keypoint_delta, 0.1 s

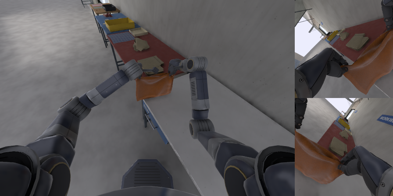R 157 418 549, -8 96 27, -29 -29 91, 1, tips 22 35 125, 21 55 127, 4 48 126, -13 47 122, -27 49 110. L -51 419 514, 0 96 28, 3 28 -96, 0, tips 14 -37 124, 22 -53 126, 1 -51 125, -13 -47 121, -27 -49 109. Base. Head 0 52. Camera 1482, 0 79 62, 100 0 0

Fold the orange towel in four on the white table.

R516503522496498501496501492t500542477i497471486m500488492r500500500l500500500 L519502508497501498495502498t507459476i496527487m504511493r500500500l500500500 B500500500 E499500
